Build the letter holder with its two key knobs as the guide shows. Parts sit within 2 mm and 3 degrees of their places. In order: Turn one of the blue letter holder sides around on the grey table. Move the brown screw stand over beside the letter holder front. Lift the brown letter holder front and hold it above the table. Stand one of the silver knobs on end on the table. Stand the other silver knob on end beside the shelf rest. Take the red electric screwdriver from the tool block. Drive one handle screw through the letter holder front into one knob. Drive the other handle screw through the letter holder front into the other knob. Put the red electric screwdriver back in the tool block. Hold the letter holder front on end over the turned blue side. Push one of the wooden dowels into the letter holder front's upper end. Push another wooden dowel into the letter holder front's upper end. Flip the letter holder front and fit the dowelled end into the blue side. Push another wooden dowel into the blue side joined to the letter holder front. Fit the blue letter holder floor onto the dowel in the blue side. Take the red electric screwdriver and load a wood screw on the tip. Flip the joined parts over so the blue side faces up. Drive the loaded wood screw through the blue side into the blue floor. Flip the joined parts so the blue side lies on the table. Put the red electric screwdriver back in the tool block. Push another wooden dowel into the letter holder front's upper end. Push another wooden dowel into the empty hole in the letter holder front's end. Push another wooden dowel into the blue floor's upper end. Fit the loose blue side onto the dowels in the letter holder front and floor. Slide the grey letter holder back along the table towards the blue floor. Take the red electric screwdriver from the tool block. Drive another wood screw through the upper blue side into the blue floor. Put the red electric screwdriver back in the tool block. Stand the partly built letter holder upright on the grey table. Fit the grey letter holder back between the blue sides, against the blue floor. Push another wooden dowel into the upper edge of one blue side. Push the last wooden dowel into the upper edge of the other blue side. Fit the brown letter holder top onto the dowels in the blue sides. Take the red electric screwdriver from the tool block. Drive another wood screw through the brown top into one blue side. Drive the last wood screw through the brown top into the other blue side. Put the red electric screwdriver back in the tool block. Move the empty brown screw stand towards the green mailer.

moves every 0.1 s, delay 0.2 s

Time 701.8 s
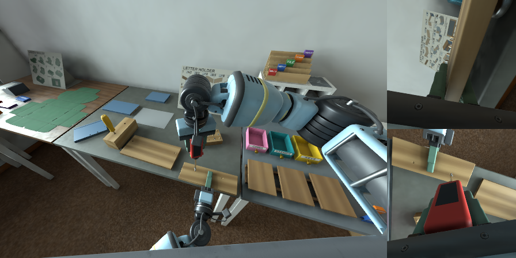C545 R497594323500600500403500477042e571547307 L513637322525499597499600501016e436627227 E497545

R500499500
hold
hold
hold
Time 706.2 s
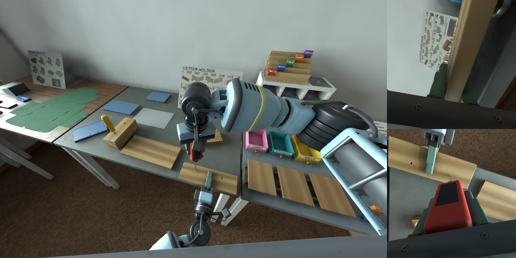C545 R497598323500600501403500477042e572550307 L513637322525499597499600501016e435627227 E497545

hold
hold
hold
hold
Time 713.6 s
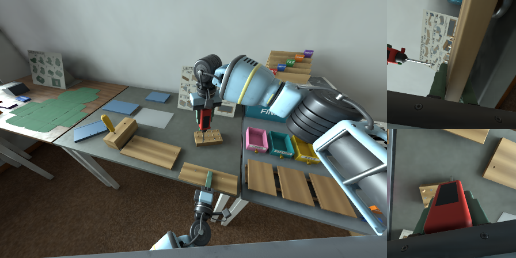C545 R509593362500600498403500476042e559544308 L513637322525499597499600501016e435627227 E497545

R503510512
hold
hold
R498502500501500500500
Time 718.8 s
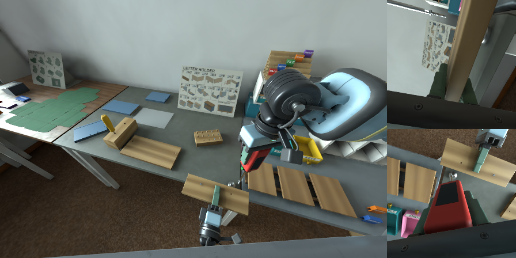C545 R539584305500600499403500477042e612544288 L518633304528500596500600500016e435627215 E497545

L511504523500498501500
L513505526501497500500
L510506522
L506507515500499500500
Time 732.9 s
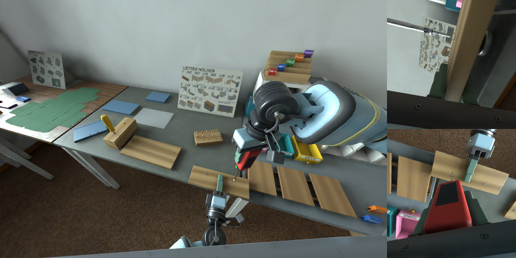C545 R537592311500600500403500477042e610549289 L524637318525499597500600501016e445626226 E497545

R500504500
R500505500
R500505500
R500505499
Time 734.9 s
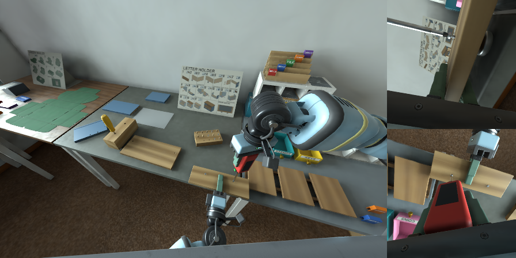C545 R537598311500600501403500477042e610552289 L524637318525499597500600501016e445626226 E497545

R501505499
hold
hold
hold
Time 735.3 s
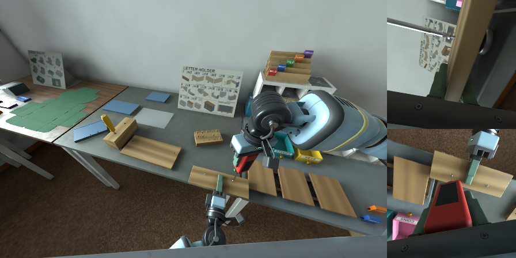C545 R537598311500600501403500477042e611552289 L524637318524499597500600501016e445626226 E497545

hold
hold
hold
hold
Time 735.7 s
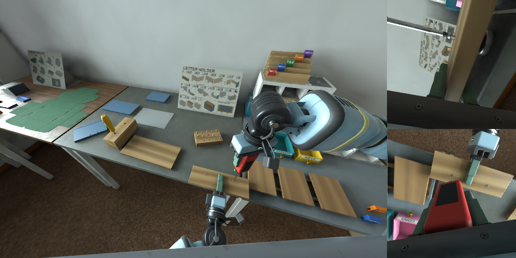C545 R537598311500600501403500477042e610552289 L524637318524499597500600501016e445626226 E497545

hold
hold
hold
hold
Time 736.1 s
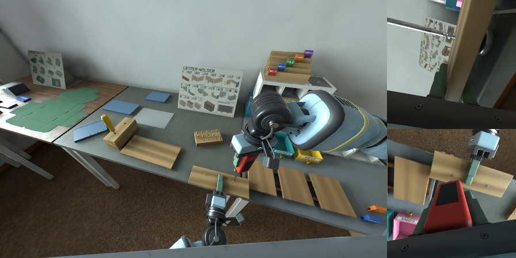C545 R537598311500600501403500477042e610552289 L524637318524499597500600501016e445626226 E497545

R500502499
R501499499
R500494500
R500489500
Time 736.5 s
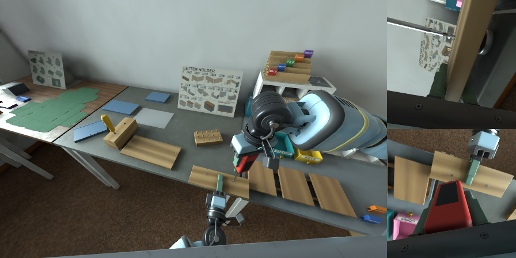C545 R537598311500600501403500477042e610552289 L524637318525499597500600501016e445626226 E497545

R500487500
R500486499
R500486500
R500488500
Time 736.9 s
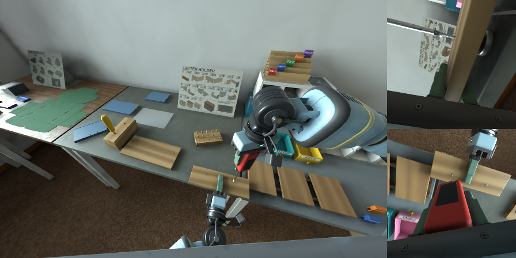C545 R537595311500600500403500477042e610551289 L524637318525499597500600501016e445626226 E497545

R500493500
R500497500
hold
hold
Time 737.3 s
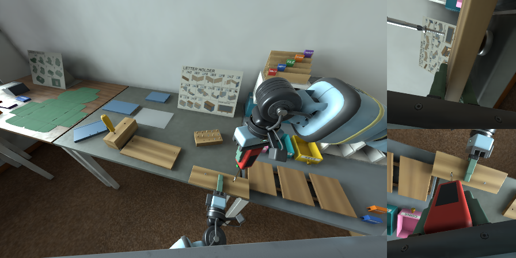C545 R537590311500600500403500477042e610549289 L524637318525499597500600501016e445626226 E497545

R500487499
R501477497499500500500 L500499499
R504483487 L498494495
R506495479 L495489488500501500500
R504499484 L491489478500502500500
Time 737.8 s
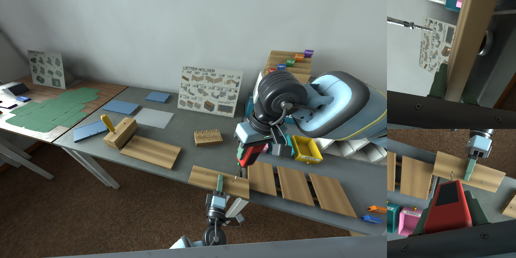C545 R538585310500600500403500477042e610547290 L524637318525499597500600501016e445626226 E497545

L489492471500502500500
L490495473500502500500
L493496480
L496497489500501500500
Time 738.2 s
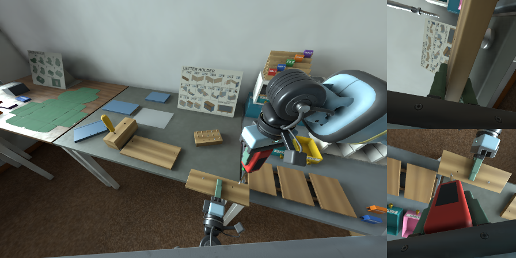C545 R539584304500600500403500477042e612546288 L521633309527500596500600500016e439627218 E497545

hold
hold
hold
L504502508500499500500
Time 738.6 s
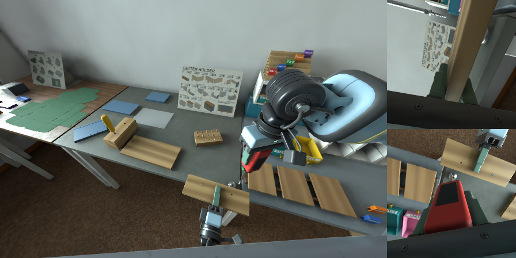C545 R539584304500600499403500477042e612546288 L519632304529500596500600500016e436627214 E497545

L508503517501498500500
L511504525501498500500
L512505528501498500500
L510506524
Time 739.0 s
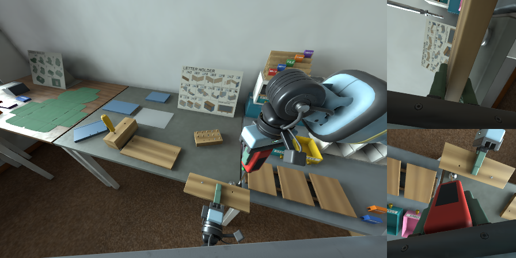C545 R539584304500600499403500477042e612546288 L521633307527499596500600501016e439627217 E497545

L506507516500499500500
R500499499 L503504508
hold
hold
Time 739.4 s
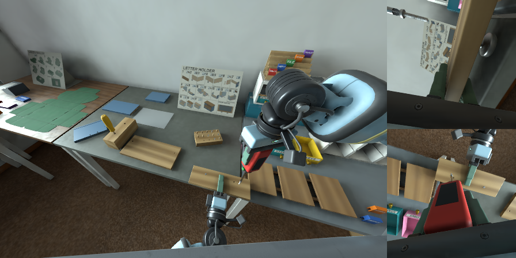C545 R539584304500600499403500477042e612546288 L525636318525499597500600501016e446626226 E497545

hold
L499501499
L499502498
L499503498
L500503499
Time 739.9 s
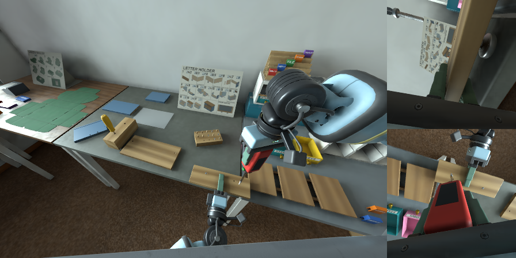C545 R539584304500600499403500477042e612546288 L525636318525499597500600501016e446626226 E497545

L500502500
L500503500
L500500500500500500500
hold
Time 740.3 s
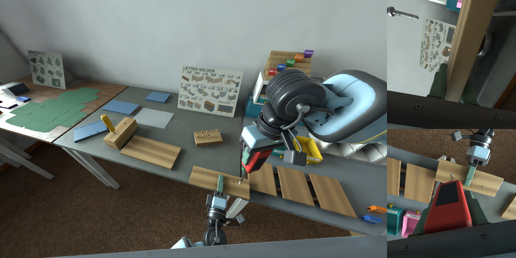C545 R539584304500600499403500477042e612546288 L525637318525499597500600502016e446626226 E497545

hold
hold
hold
hold
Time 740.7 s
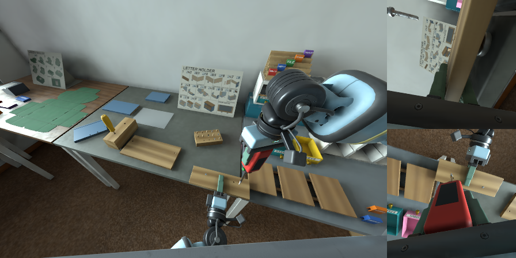C545 R539584304500600499403500477042e612546288 L525637318525499597500600502016e446626226 E497545

hold
L500499500
hold
hold
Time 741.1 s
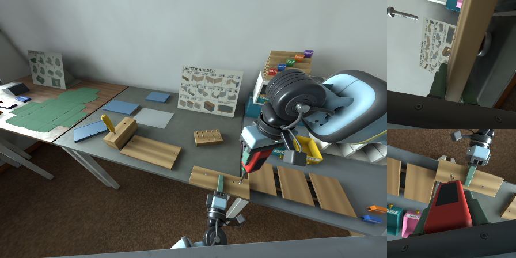C545 R539584304500600499403500477042e612546288 L525637318525499597500600502016e446626226 E497545

L500501501
L500502501
L500500500
hold
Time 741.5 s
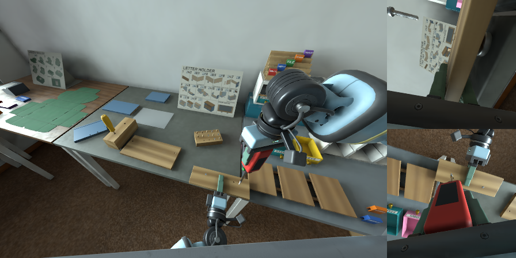C545 R539584304500600499403500477042e612546288 L525637318524498597500600502016e446626226 E497545

hold
hold
hold
hold
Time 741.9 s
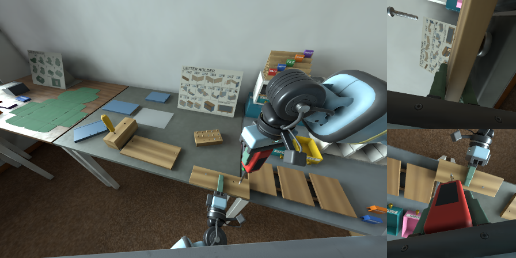C545 R539584304500600499403500477042e612546288 L525637318525499597500600502016e446626226 E497545

R498507508
R496514516
R496518516
R497517511501500500500
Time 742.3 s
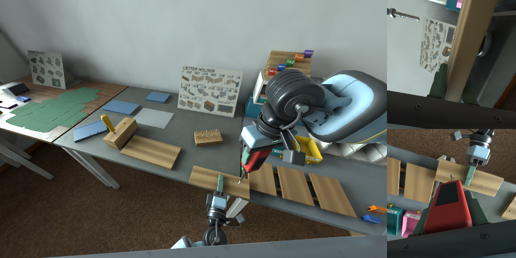C545 R539585306500600500403500477042e612547288 L525637318525499597500600502016e446626226 E497545

R498510505
hold
hold
R500499500
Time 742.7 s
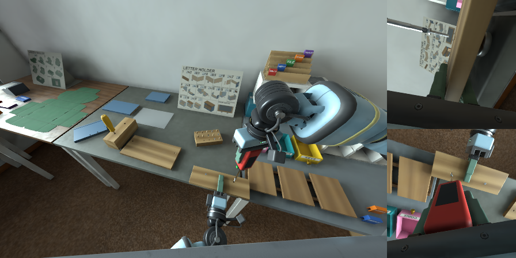C545 R538592311500600500403500477042e610550289 L525637318525499597500600502016e446626226 E497545

R500501500
R500504500
R500505500
R500505500
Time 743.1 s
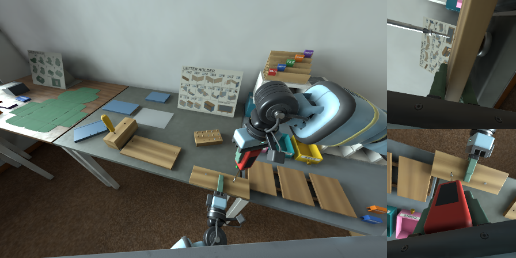C545 R538593311500600500403500477042e610551289 L525637318525499597500600502016e446626226 E497545

R500504500
R500504500
R500505500
R500505499
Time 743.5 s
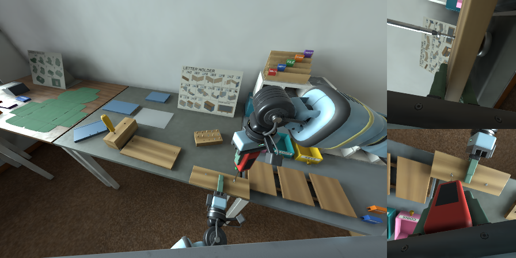C545 R538595311500600500403500477042e610552289 L525637318525499597500600502016e446626226 E497545

R500505499
R500504500
R500504500
R500499500
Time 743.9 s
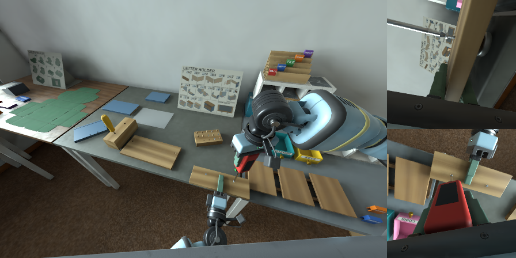C545 R538598310500600500403500477042e610553289 L525637318525499597500600502016e446626226 E497545

hold
hold
hold
hold
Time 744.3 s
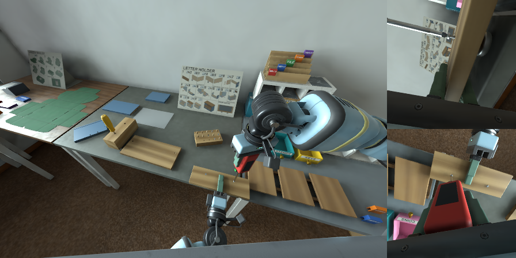C545 R538598311500600500403500477042e610553289 L525637318524499597500600502016e446626226 E497545

hold
hold
R500502500
R500505500
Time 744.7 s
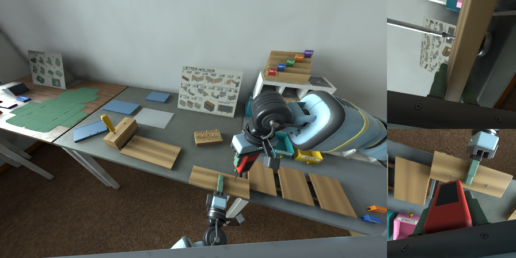C545 R538598311500600500403500477042e610553289 L525637318524499597500600502016e446626226 E497545

R500506499
hold
hold
R500506500
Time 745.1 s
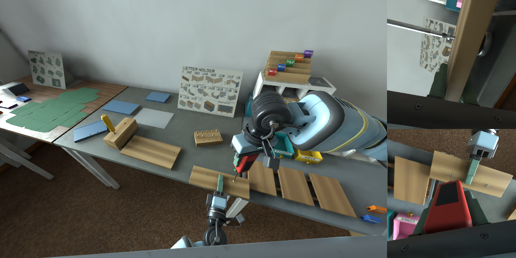C545 R538598311500600501403500477042e610554289 L525637318524499597500600502016e446626226 E497545

hold
hold
R500505500
R501505500
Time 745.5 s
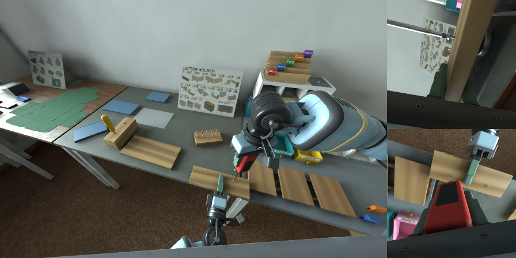C545 R538598311500600500403500477042e610554289 L525637318525499597500600502016e446626226 E497545

hold
hold
hold
R501506500
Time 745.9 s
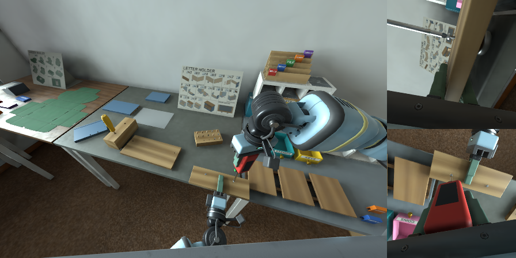C545 R538598311500600500403500477042e611554289 L525637318525499597500600502016e445626226 E497545

hold
hold
hold
hold
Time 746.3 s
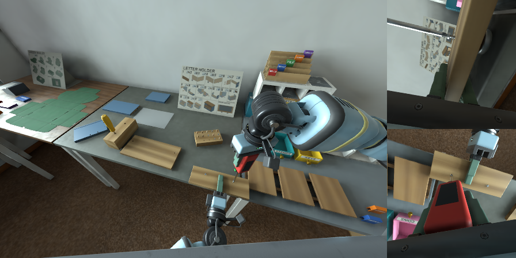C545 R538598311500600501403500477042e611554289 L525637318524499597500600502016e446626226 E497545

hold
hold
hold
R500502500
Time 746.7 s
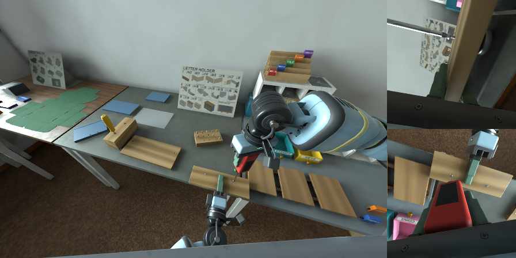C545 R538598311500600501403500477042e610554289 L525637318524499597500600502016e446626226 E497545

R500499500
R501494500
R501489500
R500486500
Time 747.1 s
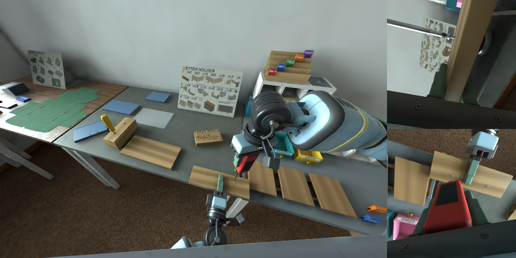C545 R538598311500600500403500477042e610553289 L525637318524499597500600502016e446626226 E497545

R499487500
R500487500
R500488500
R500492500
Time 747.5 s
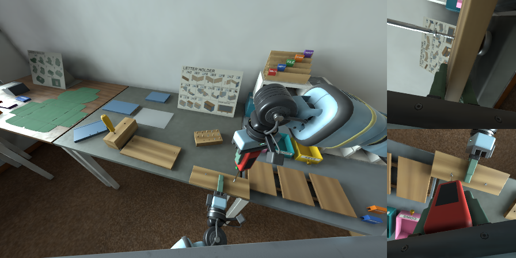C545 R538592311500600500403500477042e610551289 L525637318525499597500600502016e446626226 E497545

hold
hold
hold
hold
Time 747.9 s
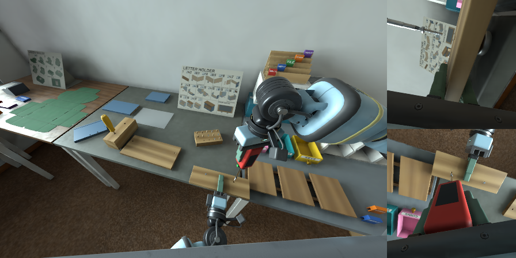C545 R538590311500600500403500477042e610550290 L525637318525499597500600502016e446626226 E497545

hold
R500500500
hold
hold
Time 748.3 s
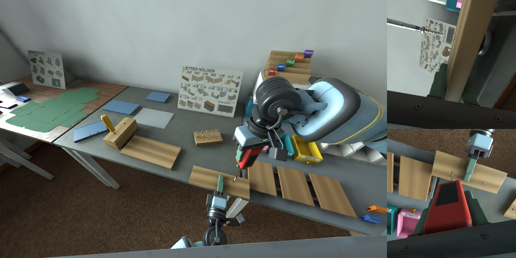C545 R538590311500600500403500477042e610550290 L525637318525499597500600502016e446626226 E497545

hold
R500487499
R501477496e502482500 L499499499
R503482487e506479496 L498493495
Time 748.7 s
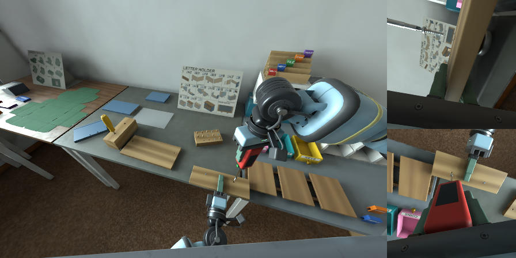C545 R538590311500600500403500477042e610550289 L525637318525499597500600502016e446626226 E497545

R505494480e508488493 L496488489500501500500
R504499485 L492488479500502500500
R502500494 L488492471499503500500
L489494473
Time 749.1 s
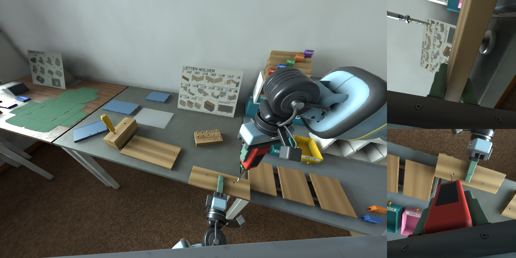C545 R539584305500600500403500477042e613544288 L523634314526499597500600501016e442627221 E497545

R499499500 L492495480500501500500
L497497489
hold
hold
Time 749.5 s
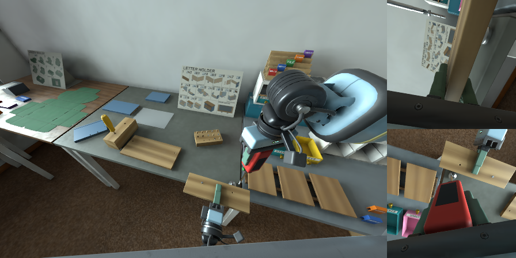C545 R539584304500600500403500477042e613544287 L520632305528500596500600500016e437627214 E497545

hold
L503501509
L507503518501499500500
L511505526501498500500
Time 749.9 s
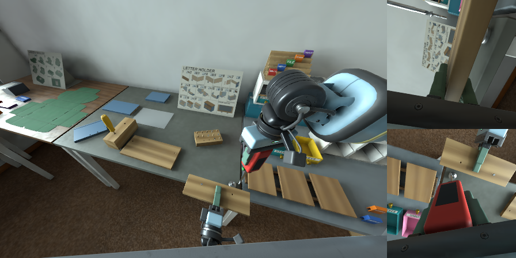C545 R539584304500600500403500477042e613544288 L520632305528500596500600500016e437627215 E497545

L513506528500498500500
L510506523500498500500
L506506516
L503504508
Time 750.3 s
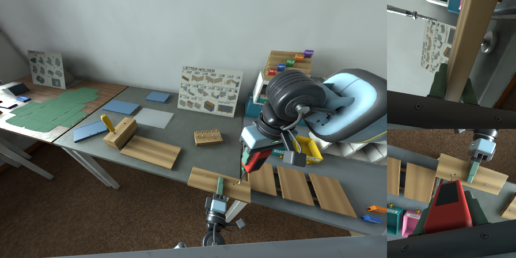C545 R539584304500600500403500477042e612544287 L524634315526499597500600501016e443627221 E497545

hold
hold
hold
L500501500
L500503500
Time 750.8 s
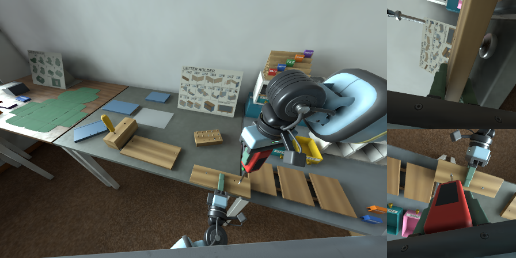C545 R539584304500600500403500477042e613544288 L525636318525499597500600501016e446626225 E497545

L500503500
L500503500
L500503500
L500503500
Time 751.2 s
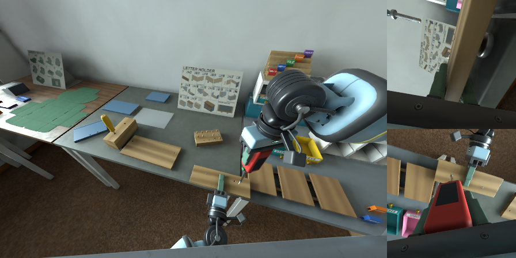C545 R539584304500600500403500477042e613544287 L525637318525499597500600501016e446626226 E497545

L500499500
hold
hold
hold
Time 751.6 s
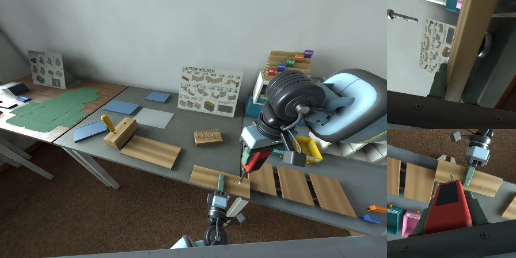C545 R539584304500600500403500477042e613544288 L525637318525499597500600501016e446626226 E497545

hold
hold
R499506508
R497514516
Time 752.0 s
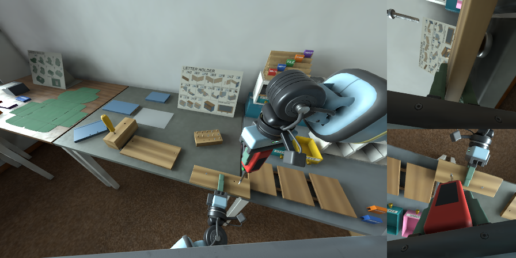C545 R539584304500600500403500477042e613544288 L525637318525499597500600501016e446626226 E497545

R497518516
R498516512
R499510506
hold
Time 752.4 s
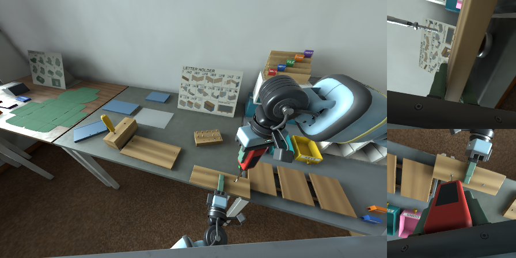C545 R538589309500600500403500477042e611547289 L525637318525499597500600501016e446626226 E497545

hold
hold
hold
hold
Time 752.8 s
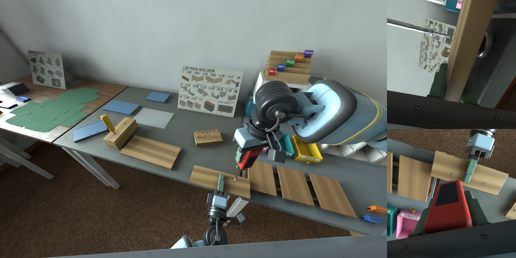C545 R538592311500600500403500477042e611548289 L525637318525499597500600501016e446626226 E497545

R500498499
hold
R500498500
hold
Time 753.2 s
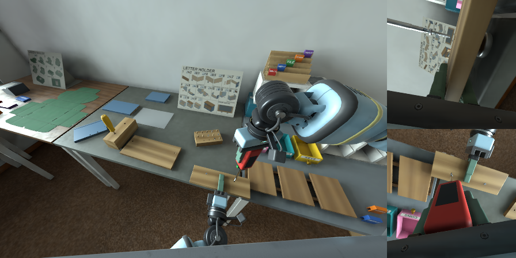C545 R538592311500600500403500477042e611548289 L525637318525499597500600501016e446626226 E497545

hold
hold
R500501500
R500504500
R500505500
